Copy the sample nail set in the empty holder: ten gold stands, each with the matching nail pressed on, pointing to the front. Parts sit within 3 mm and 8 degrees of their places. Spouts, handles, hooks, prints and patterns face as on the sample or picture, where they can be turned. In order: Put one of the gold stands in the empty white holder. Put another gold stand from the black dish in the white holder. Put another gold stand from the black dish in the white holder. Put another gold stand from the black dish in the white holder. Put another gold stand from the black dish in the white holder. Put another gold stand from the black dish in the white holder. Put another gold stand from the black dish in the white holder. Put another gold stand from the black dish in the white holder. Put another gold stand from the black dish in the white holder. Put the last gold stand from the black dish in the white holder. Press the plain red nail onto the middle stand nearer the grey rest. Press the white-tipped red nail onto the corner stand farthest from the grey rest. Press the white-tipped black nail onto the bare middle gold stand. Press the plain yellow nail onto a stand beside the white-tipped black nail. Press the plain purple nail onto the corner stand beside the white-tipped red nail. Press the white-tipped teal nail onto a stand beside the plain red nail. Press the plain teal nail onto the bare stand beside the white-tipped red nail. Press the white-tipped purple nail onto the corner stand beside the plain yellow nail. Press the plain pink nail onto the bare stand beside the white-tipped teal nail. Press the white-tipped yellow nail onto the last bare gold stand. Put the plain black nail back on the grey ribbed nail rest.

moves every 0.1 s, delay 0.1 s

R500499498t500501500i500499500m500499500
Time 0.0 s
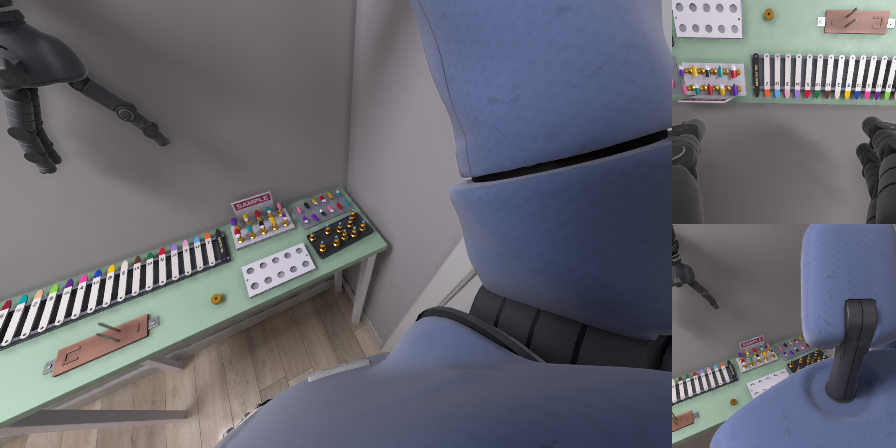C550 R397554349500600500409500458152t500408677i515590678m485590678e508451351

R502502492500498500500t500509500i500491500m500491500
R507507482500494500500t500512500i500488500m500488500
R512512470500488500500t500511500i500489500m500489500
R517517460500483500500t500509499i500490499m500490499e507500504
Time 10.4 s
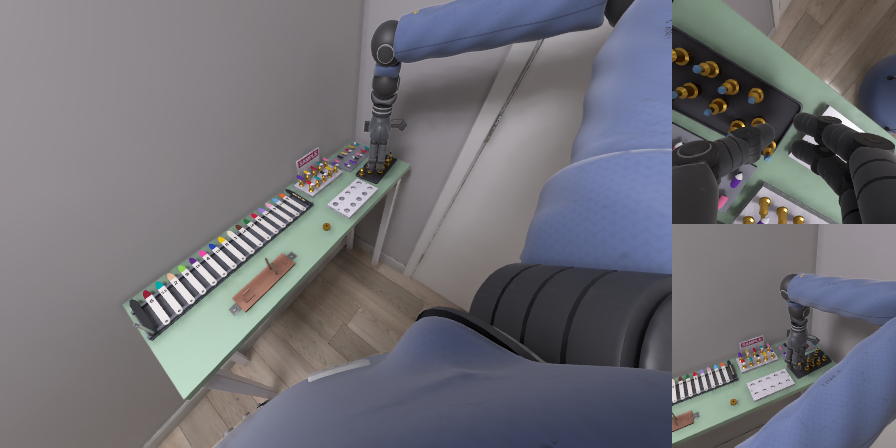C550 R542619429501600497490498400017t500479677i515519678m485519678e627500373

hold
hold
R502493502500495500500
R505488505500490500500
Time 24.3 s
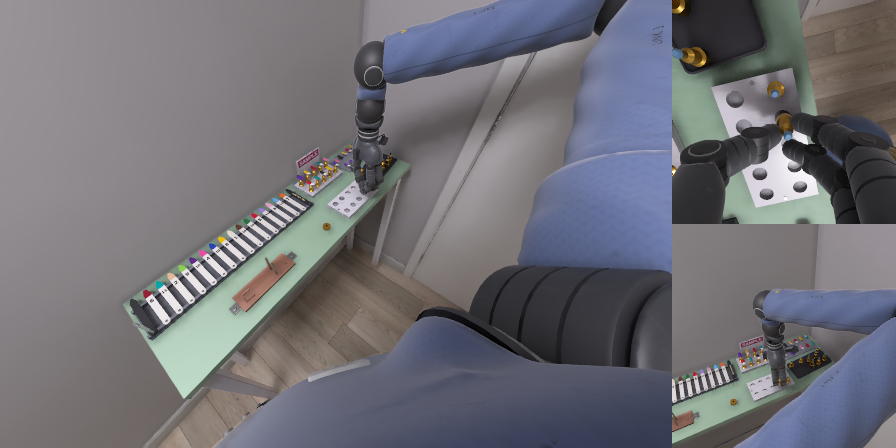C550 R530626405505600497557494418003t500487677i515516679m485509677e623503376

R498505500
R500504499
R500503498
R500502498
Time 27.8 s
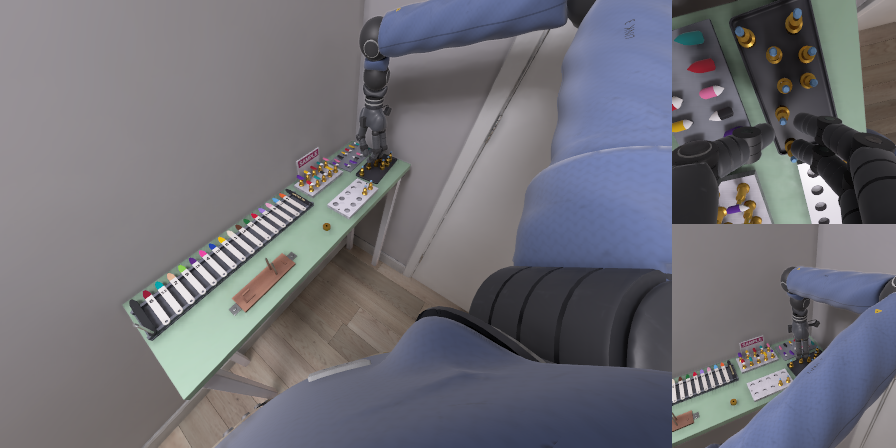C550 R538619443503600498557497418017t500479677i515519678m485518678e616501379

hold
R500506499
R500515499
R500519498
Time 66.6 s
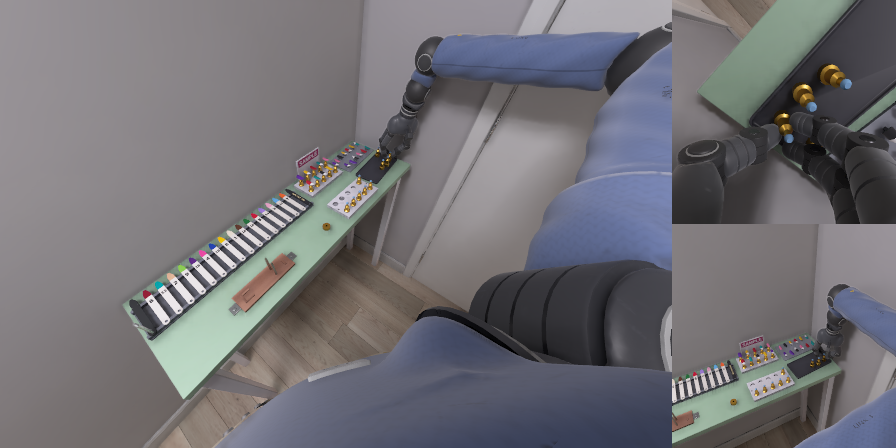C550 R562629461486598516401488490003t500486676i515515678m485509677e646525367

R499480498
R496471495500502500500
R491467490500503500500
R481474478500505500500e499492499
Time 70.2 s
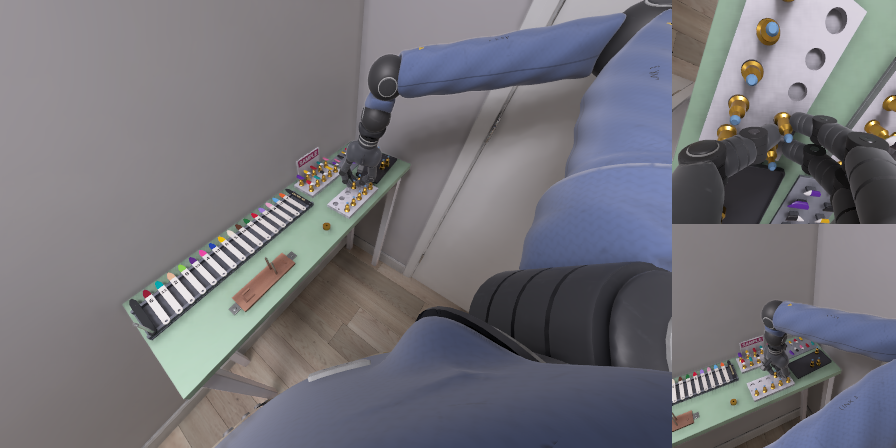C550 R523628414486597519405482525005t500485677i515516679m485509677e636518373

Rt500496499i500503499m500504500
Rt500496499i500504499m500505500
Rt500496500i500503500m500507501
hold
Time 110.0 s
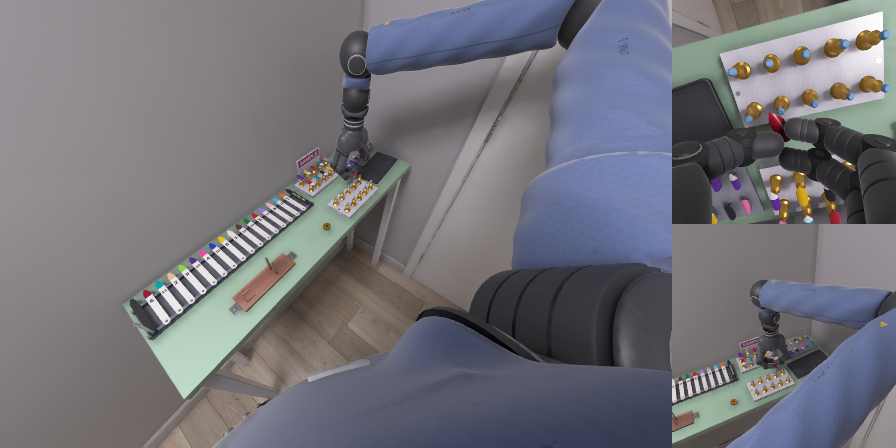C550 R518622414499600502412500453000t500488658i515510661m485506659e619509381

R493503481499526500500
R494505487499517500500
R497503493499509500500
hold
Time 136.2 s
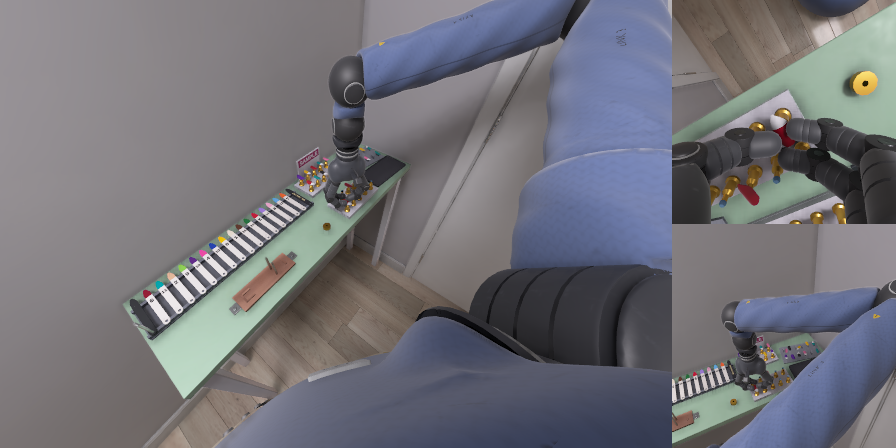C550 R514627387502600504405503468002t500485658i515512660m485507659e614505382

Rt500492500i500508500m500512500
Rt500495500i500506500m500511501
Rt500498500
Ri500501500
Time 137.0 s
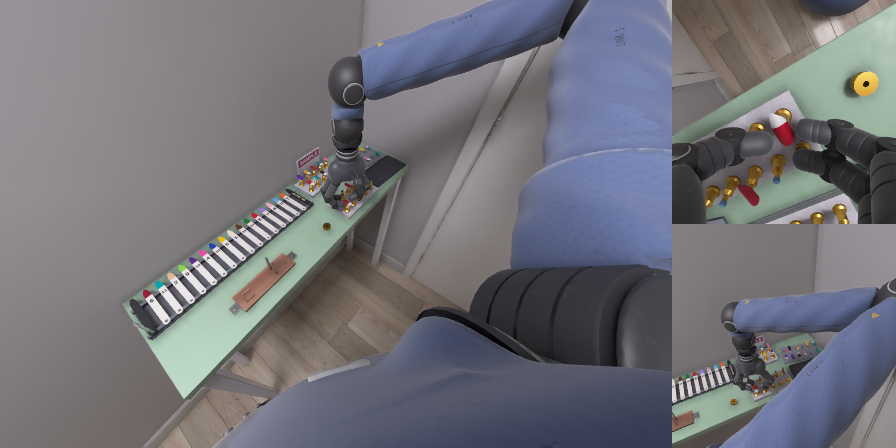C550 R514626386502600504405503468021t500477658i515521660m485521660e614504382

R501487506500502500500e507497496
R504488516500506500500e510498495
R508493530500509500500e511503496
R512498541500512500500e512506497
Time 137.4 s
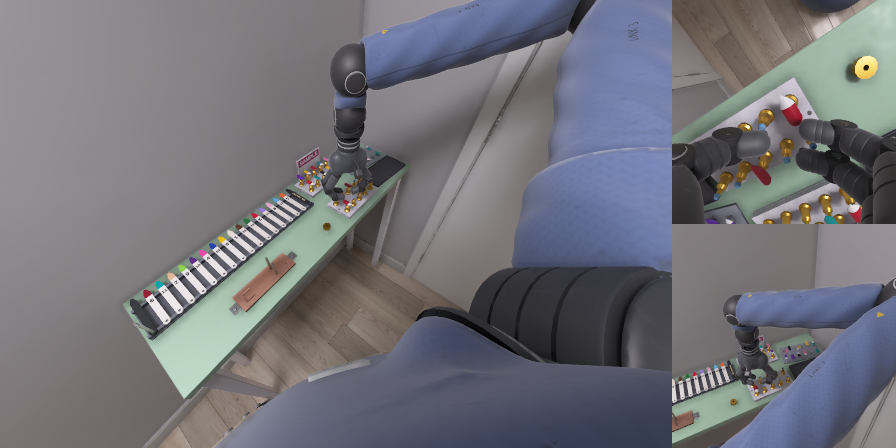C550 R516622394502600504403502476024t500476658i515523660m485522660e617503380

R514502547501513500500e509509499
R514503549501513500500e507508500
R514503550501513500500e503509502
R514503551502513500500e500508503
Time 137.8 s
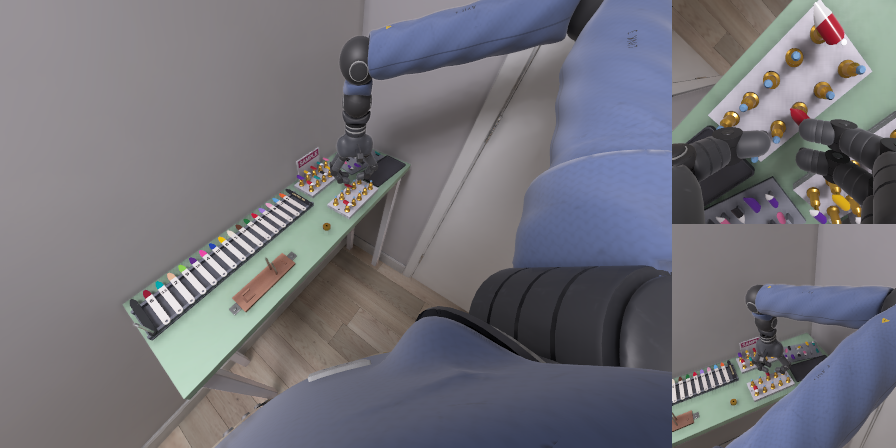C550 R522623416502600503400502496024t500476658i515523660m485522660e619506380

R514504550502513500500e497508504
R514504550502513500500e495508505
R514503550502513500500e491508507
R514503549502513500500e489508508
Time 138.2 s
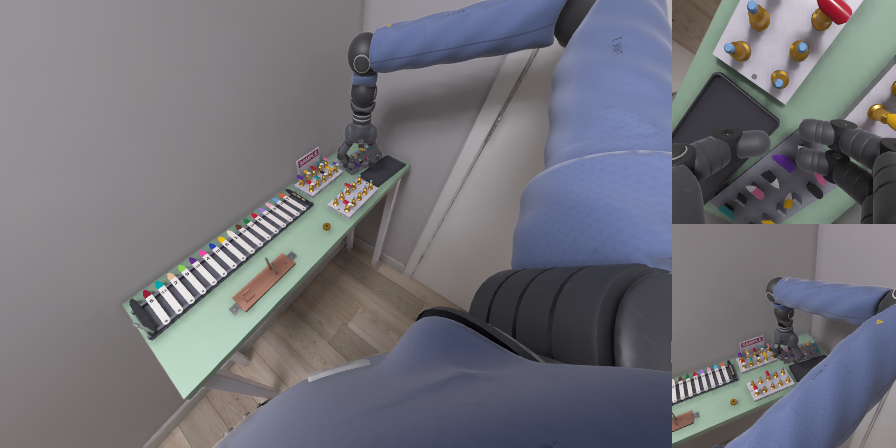C550 R530626442502600503402501518024t500476658i515523660m485522660e616509382

R512506542502513500500e489509508
R509508533502513500500e489510508
R505509522502510500500e491510507
R502510511501507500500e494509505
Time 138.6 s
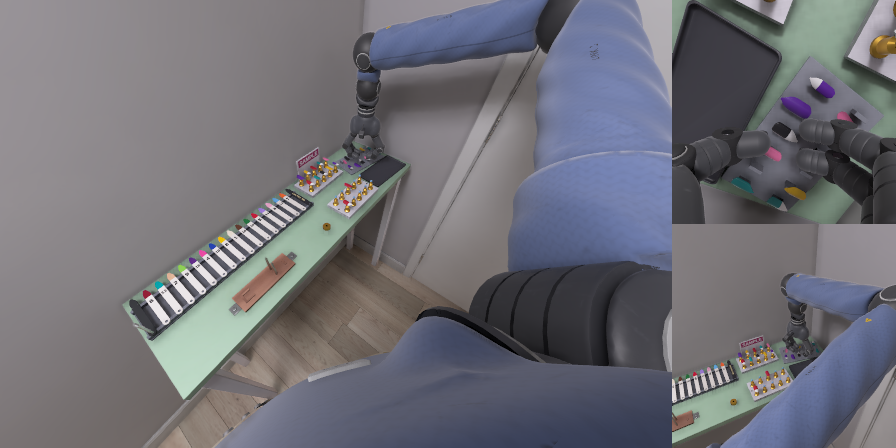C550 R533630454502600503406501533024t500476658i515523660m485522660e612512385

R501506503
hold
hold
hold
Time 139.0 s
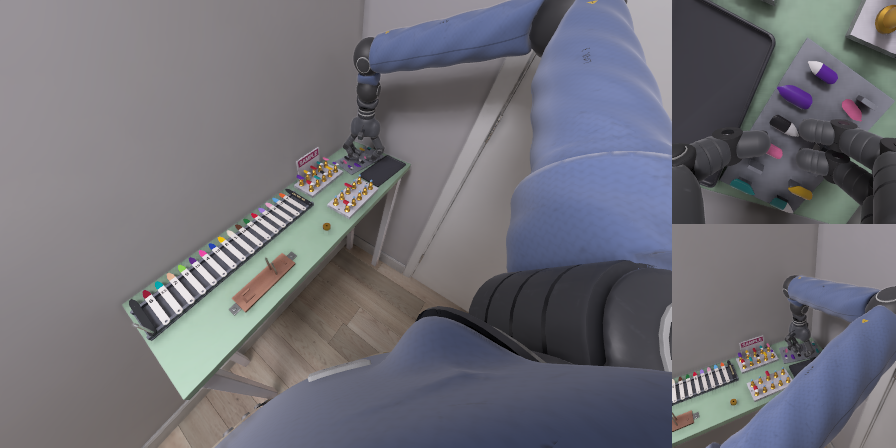C550 R534631456502600504407501536024t500476658i515523660m485522660e612513385

R499502499501504500500
R499505499501508500500
R500506498500506500500
R500505498
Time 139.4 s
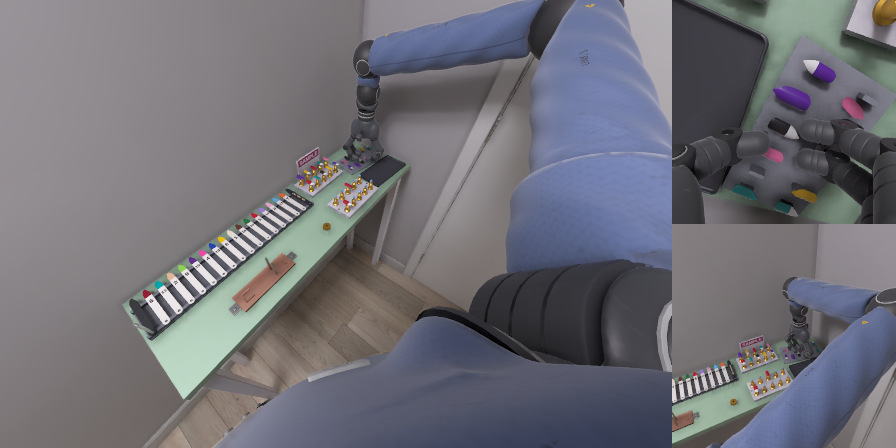C550 R534634455503600504410501543024t500476658i515523660m485522660e612514386

R499503499
hold
hold
hold
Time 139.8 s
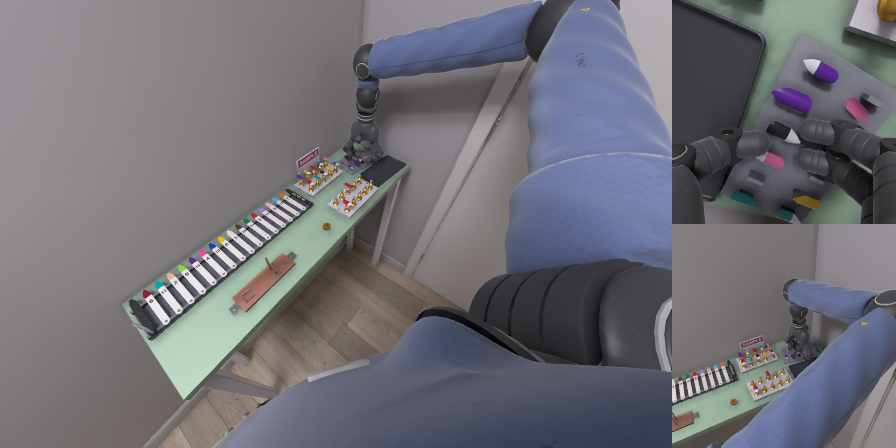C550 R534635456503600504410501543024t500476658i515523660m485522660e611515386

R498498499500496500500t500506500i500495500m500495500
R496498500500492500500
R497498500500490500500t500506500i500495500m500495500
R498498499501490500500i500495500m500495500
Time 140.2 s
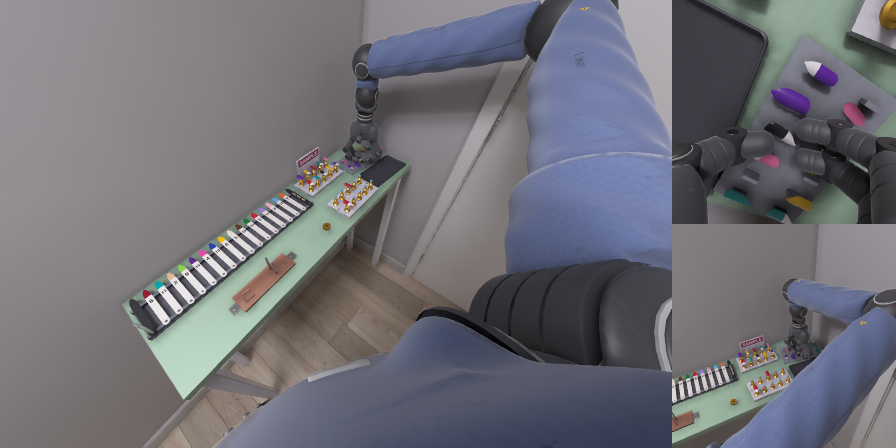C550 R533635456502600504406501534014t500482659i515518660m485518660e611515386

R499498499501490500500t500502500i500495500m500495500
R500497499500490500500t500502500i500495500m500495500
R500497499500493500500t500503500i500495500m500495500e497498501
R499498499500495500500t500504500i500495500m500495500
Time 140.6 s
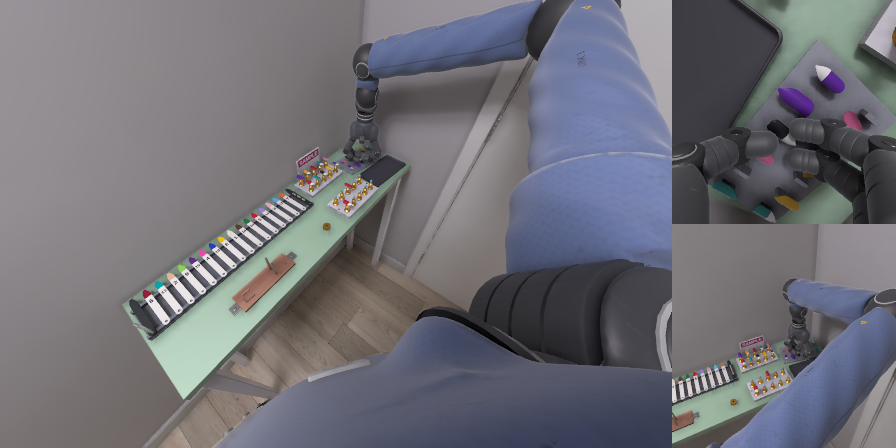C550 R532635456501600505402500521006t500484659i515513660m485512660e611514386

Rt500504500i500495500m500495500
R500498499t500504500i500499500m500496500
R500496498t500504500m500497500
R499494498t500505500
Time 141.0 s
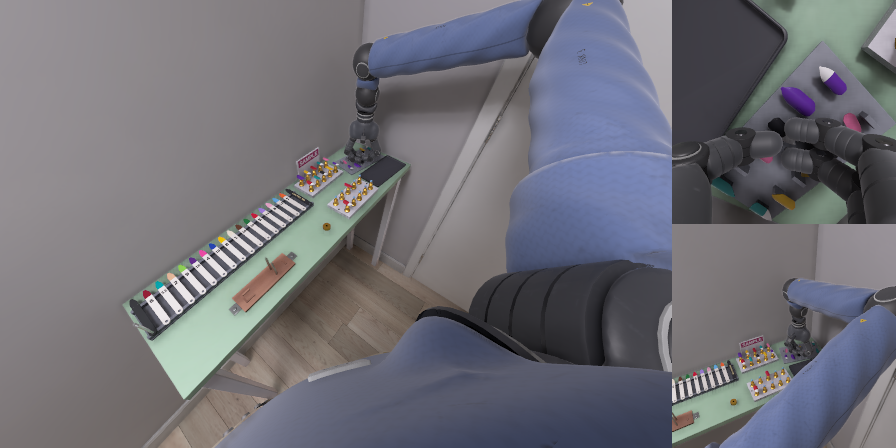C550 R532634456501600505402500519000t500488659i515511661m485507660e611513385

Rt500501499i500498499
hold
R500498499t500501498i500495498m500499499
R500498499i500496499
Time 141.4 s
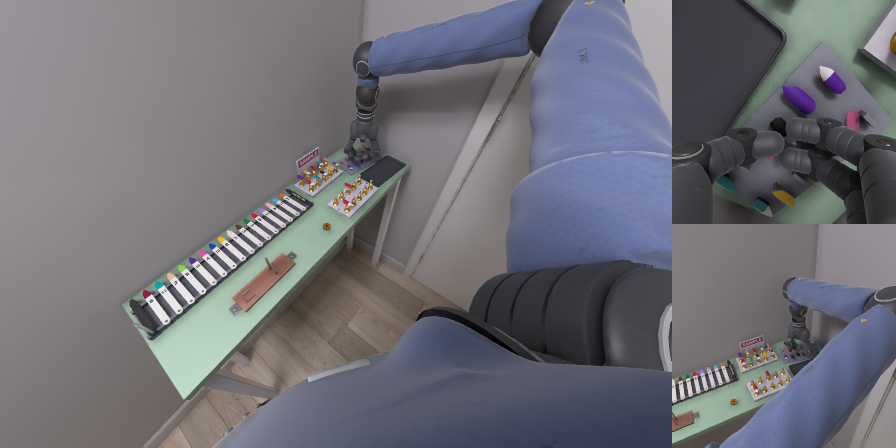C550 R532633456501600505402500519000t500488659i515510661m485507660e611513385

hold
Rm500499500
R499494497500496500500i500496498
R499488495500489500500
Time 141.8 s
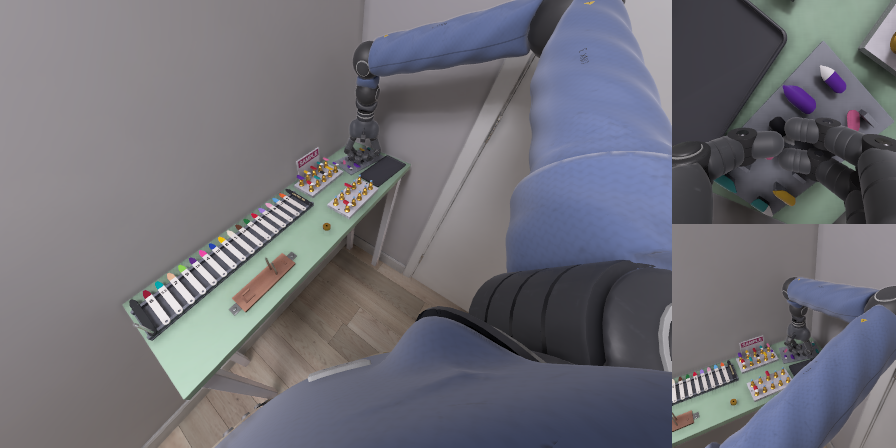C550 R532633456501600505401500516000t500488659i515510661m485506659e611512385

R499485491500480500500
R499486485500472500500e507491494
R499490480500468500500e507491494
R498492480499467500500e508493494
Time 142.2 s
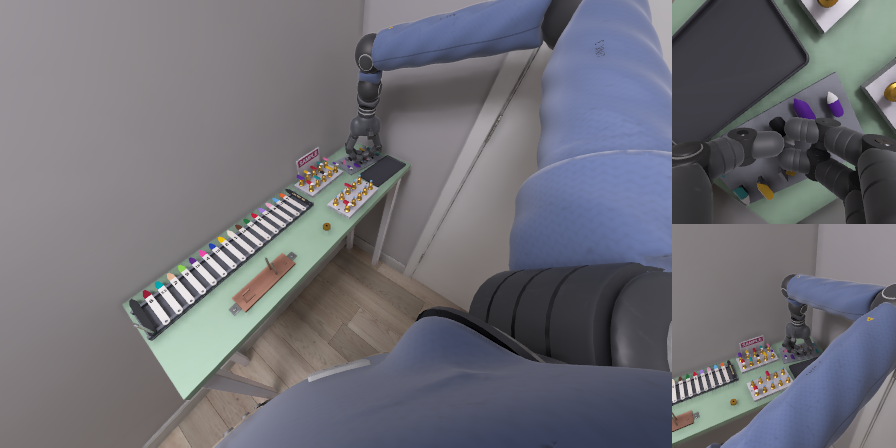C550 R532628450499600505403500478000t500488659i515510661m485505659e615508382

R498494480499467500500t500503498m500499500e507495495
R498495479499467500500i500496498e508496495
R498496478499467500500e509501496
R498495479499467500500e511509497
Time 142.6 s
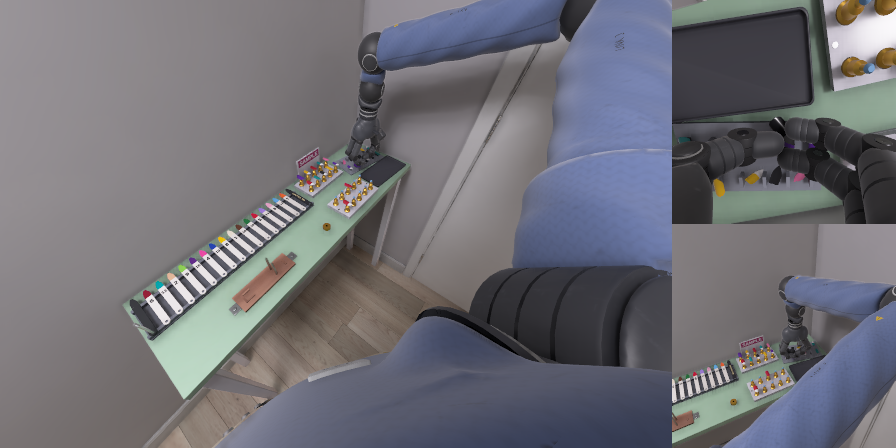C550 R531626440497600503430500428000t500488659i515510661m485505659e619506380

R498496479499467500500
R498496479499467500500
R497495479499468500500
R497496479499467500500e501495498
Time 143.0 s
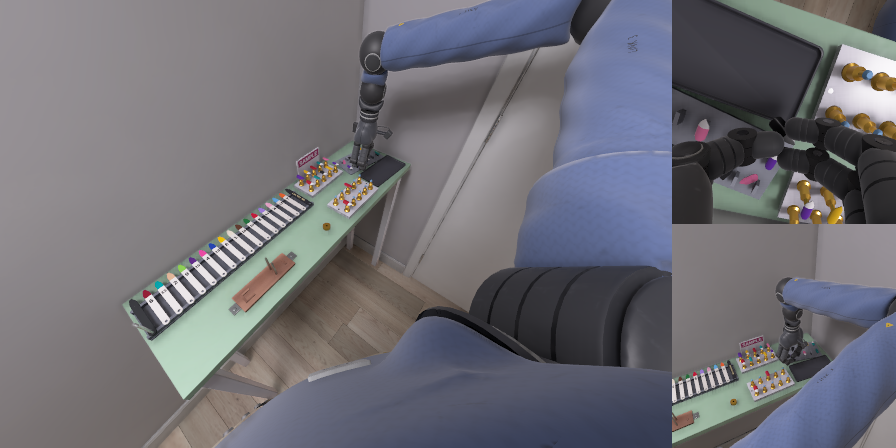C550 R530625433496600500468499405000t500488659i515510661m485505659e622506378

R498496479499467500500e499493498
R498495479499467499500
R498496479499467499500
R497496479499467500500
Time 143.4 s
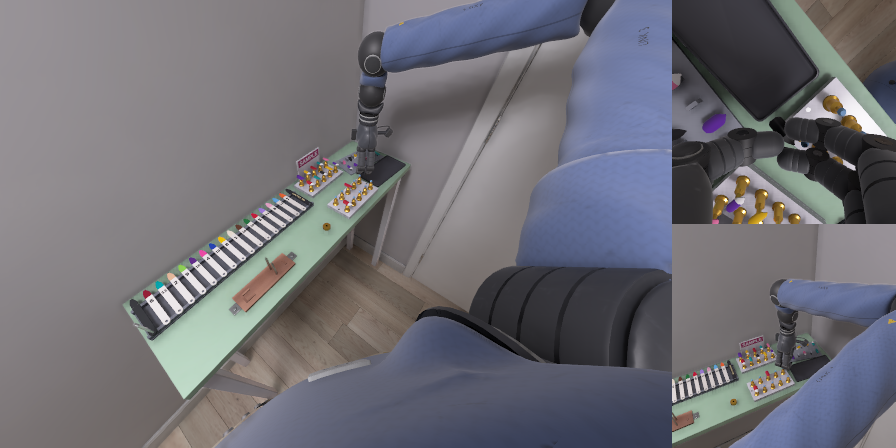C550 R530624424498600497519498402000t500488659i515510661m485505659e622503377

R498496479499467500500e499493498
R498496478500467499500e497491498
R497496479500468499500e497493499
R497496479499467499500e498494499
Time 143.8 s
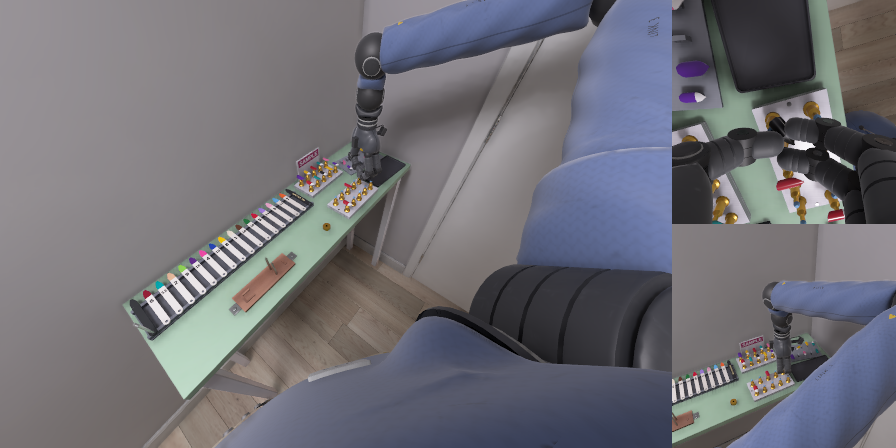C550 R529623415501600497563497423000t500488659i515510661m485505659e622499376

R498496478499467499500e498493498
R498497478500467499500e498493498
R498496479500467499500e499493498
R497496478500467499500e499494498
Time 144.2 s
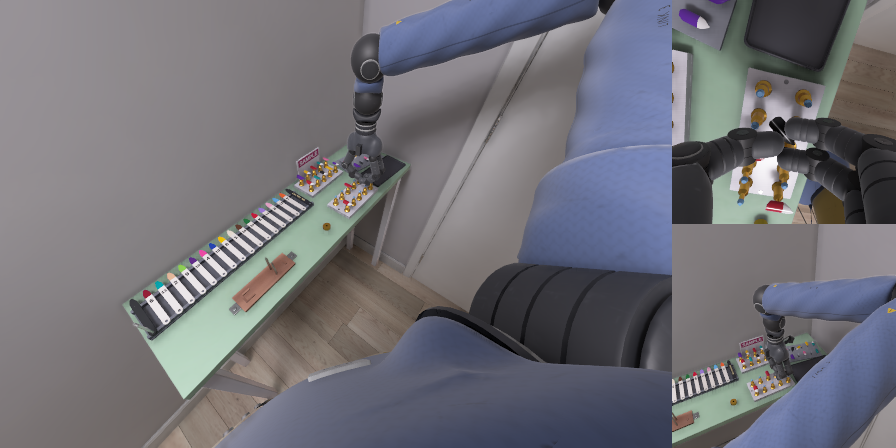C550 R528622406504600498593496464000t500488659i515510661m485505659e621495374

R497498478500467499500e499496499
R498500479500468499500e502501500
R498503482500473500500e506512502
R499506486500480500500e506517504
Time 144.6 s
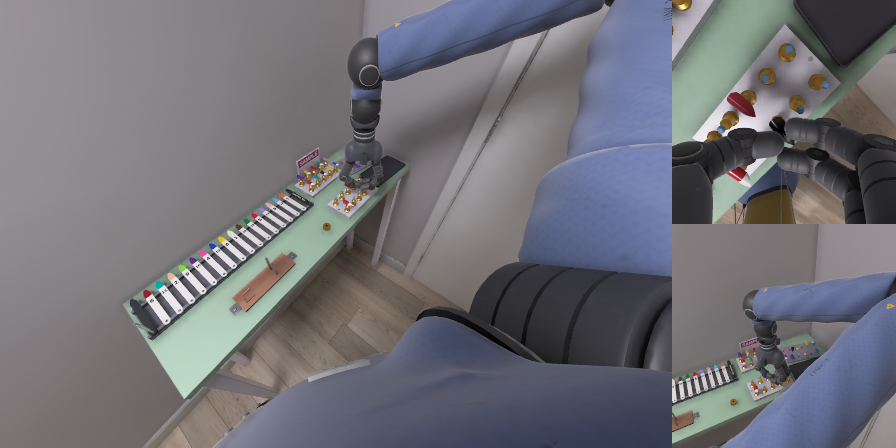C550 R528622398505600500599495510000t500488659i515510661m485505659e621495375

R500504492500489500500
R499501496
Rt500502499m500501500
hold
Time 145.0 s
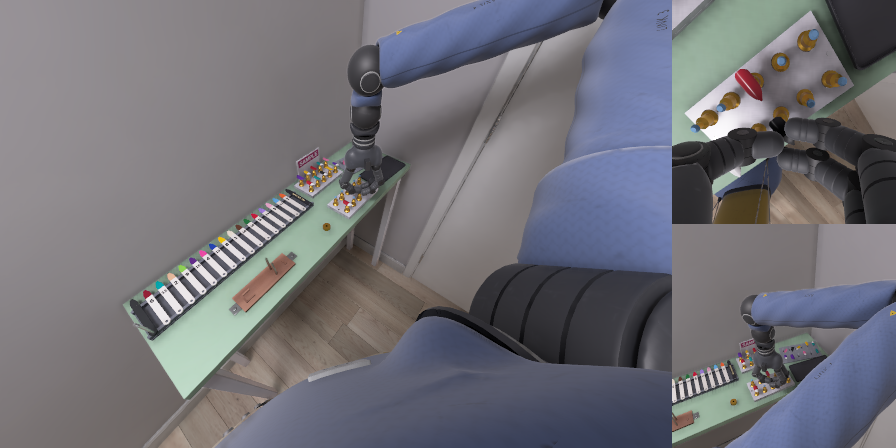C550 R528624396505600501598495520000t500488659i515510661m485505659e622498375

hold
R500501499499500498500
R500503500498501497500
R499503500498501498500
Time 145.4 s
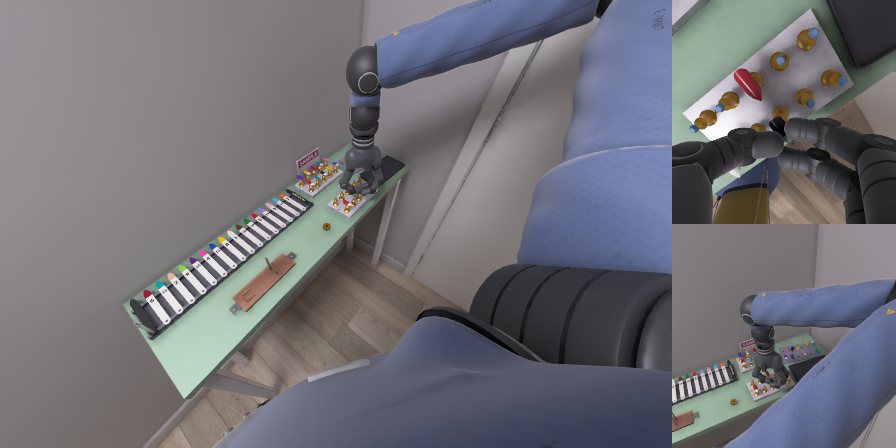C550 R528625396508600499598493519000t500488659i515510661m485505659e619497376

R500503499
R500503498
R500502498
hold
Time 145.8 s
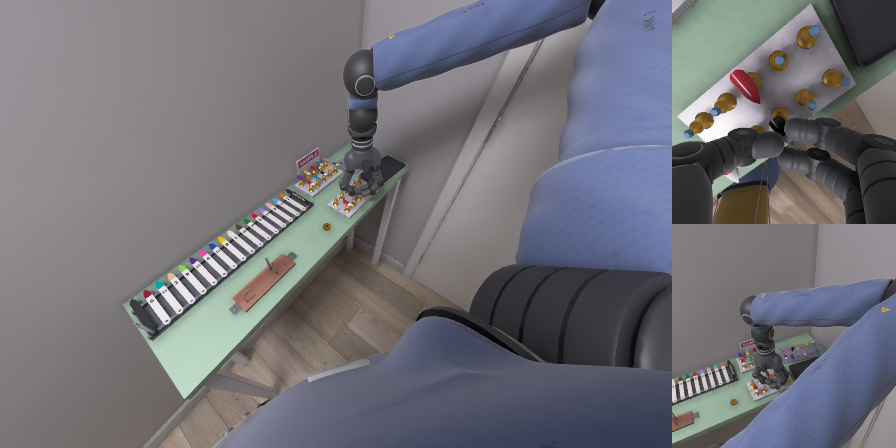C550 R528626396508600498598493520000t500489658i515510661m485505659e619498377

hold
R500500499
Rt500500499i500499499m500503500
Rt500496500i500504499m500508500
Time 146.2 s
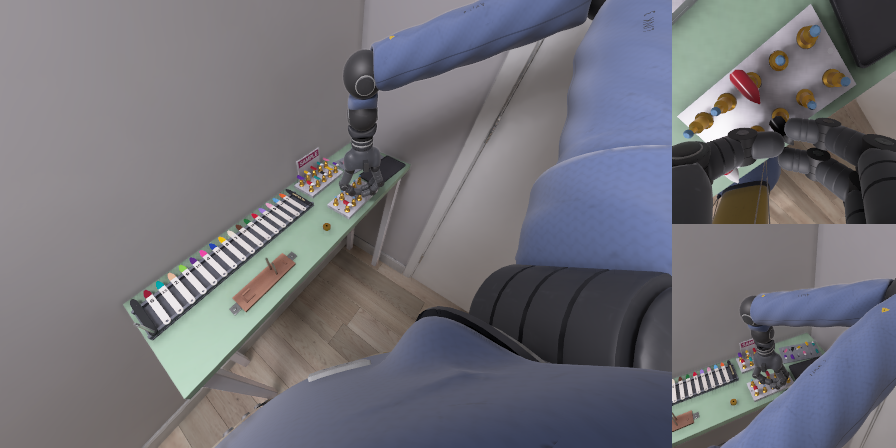C550 R528626396508600498598493520000t500488658i515510661m485506659e619498377

R499499499t500493501i500507500m500511501
Rt500492501i500508500
hold
Rt500498500m500503500
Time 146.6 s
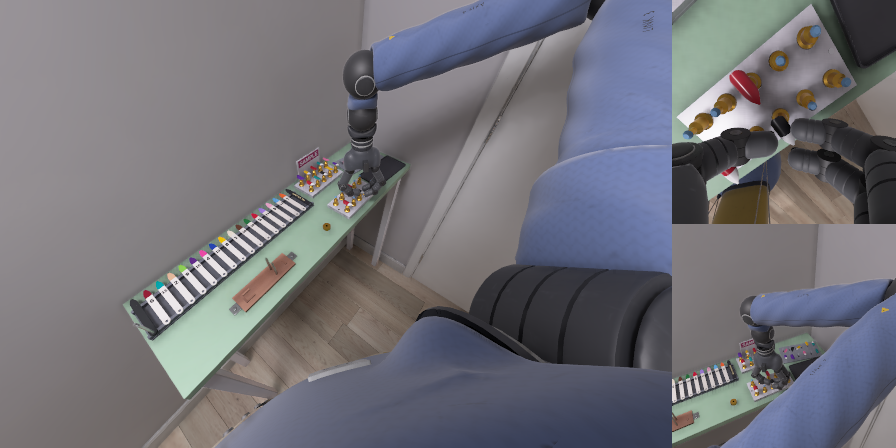C550 R528626396508600498598493519013t500481659i515517660m485516660e619498377

hold
hold
hold
R500494499t500496500i500504500m500504500
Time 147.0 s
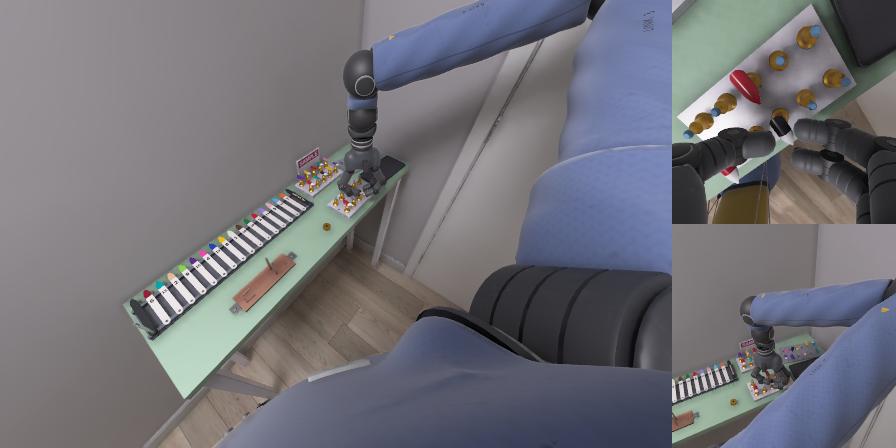C550 R528626396508600498598493519015t500481659i515518660m485518660e619498377

R500489500500501500500
R500487505500506500500t500497500i500503500
R501489512500513500500
R502493519500522500500e504502499
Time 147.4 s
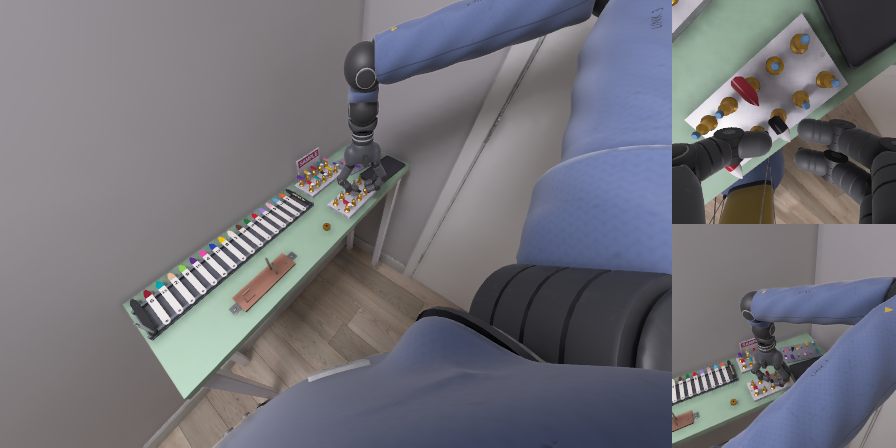C550 R528622400507600497600493505022t500477658i515521660m485521660e620497376

R502496523500530501500e503506500
R502498524500533501500e503510502
R502500524501533500500e503511503
R502501523501533500500e503510503
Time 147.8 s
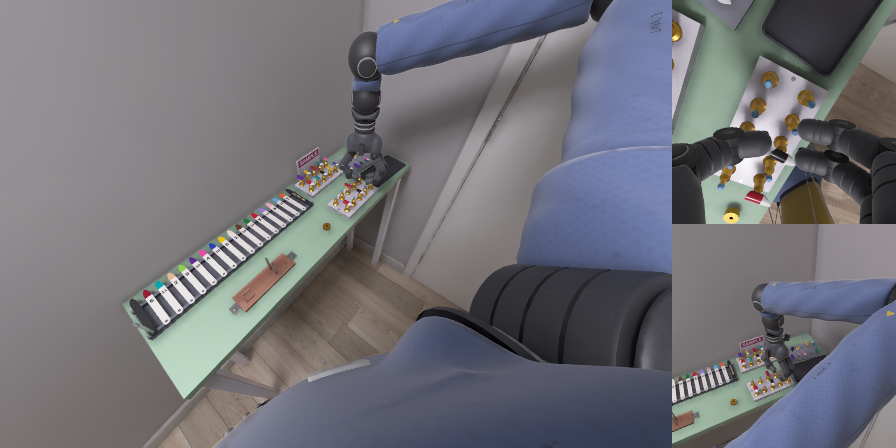C550 R529621410504600494592494462022t500477658i515521660m485521660e621500376

R502500523501533501500e504510502
R502500524501533501500e504511502
R502501524502533501500e503512502
R502501523502533500500e502511503
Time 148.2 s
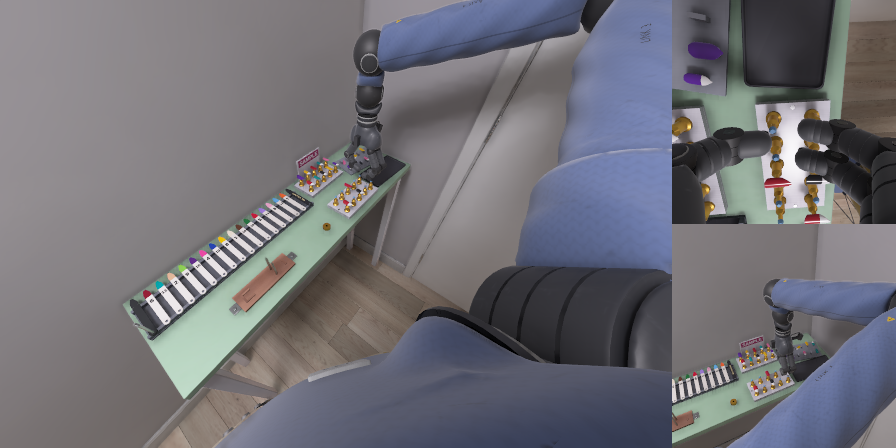C550 R530622421500600494562495422022t500477658i515521660m485521660e622503377

R503501523502533500500e501510503
R502501523502533500500e501510503
R502501523502533501500e500509503
R502500524501533500500
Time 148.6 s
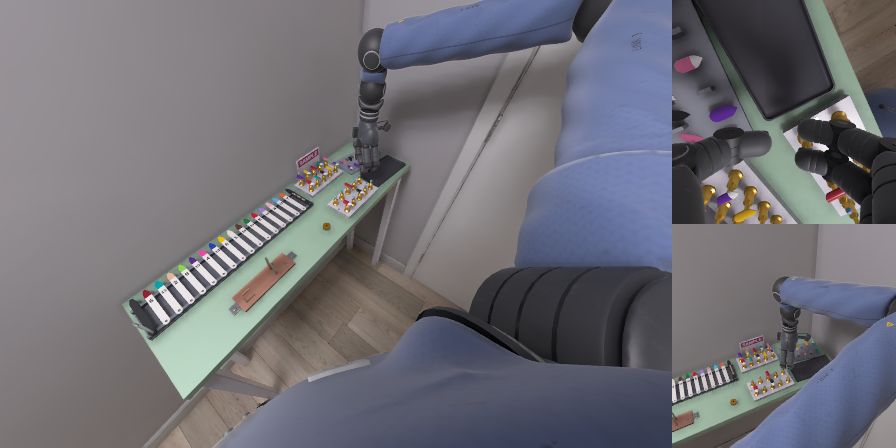C550 R531623432497600497516497401022t500477658i515521660m485521660e622507378

R502501523501533500500
R501501523502533500500
R502501523502533500500
R502501523502533499500e493507506
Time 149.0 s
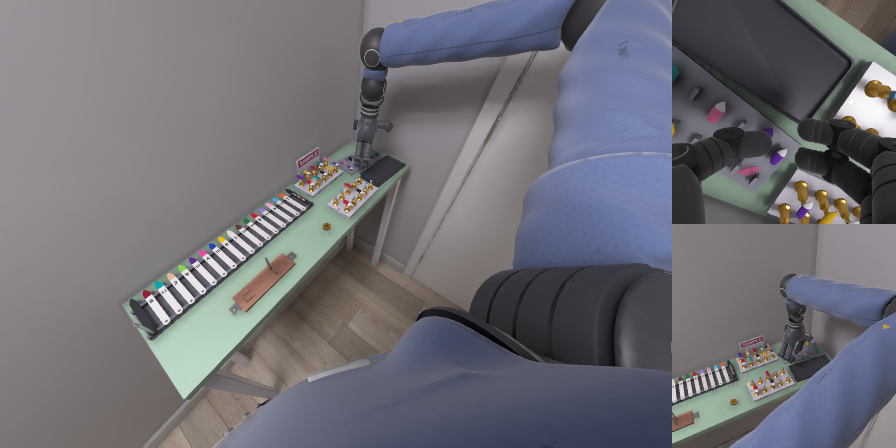C550 R532625443496600500465498406022t500477658i515521660m485521660e620511380

R502500523502533499500e490506507
R501500524501533499500e488506508
R502501524501533499500e487507508
R501501523502533499500e487508508
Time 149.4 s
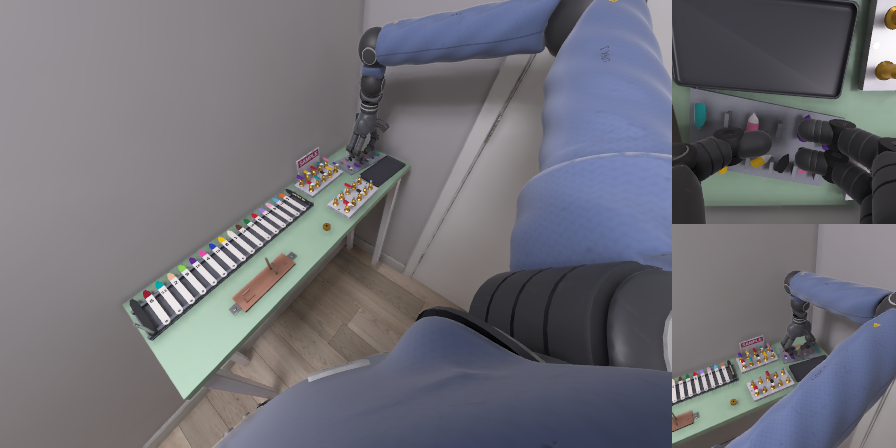C550 R533626455499600502420500440022t500477658i515521660m485521660e615512383

R501501522502533499500e486509509
R501499523501533499500e483508510
R502501523501533499500e481507510
R502502524501533499500
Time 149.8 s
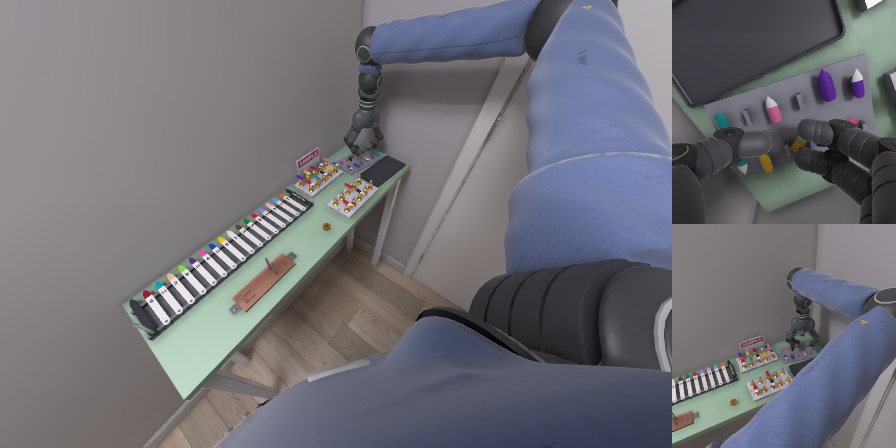C550 R534627466502600503401502487022t500477658i515521660m485521660e608515387

R502502523501532499500
R501503523500533499500e473505511
R501505521500532498500e470500510
R500506516501525498500e476505509
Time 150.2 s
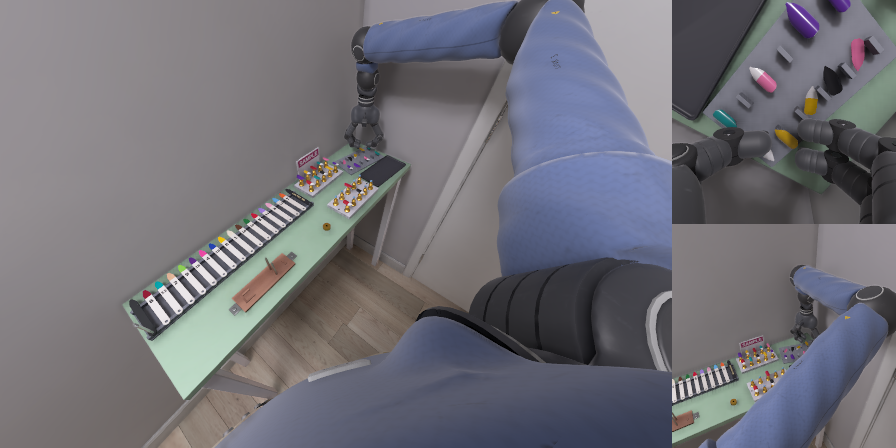C550 R535629475504600501405504530022t500477658i515521660m485521660e598516391

R501507509501517499500e485510507
R501503504501509500500
R500499500
hold
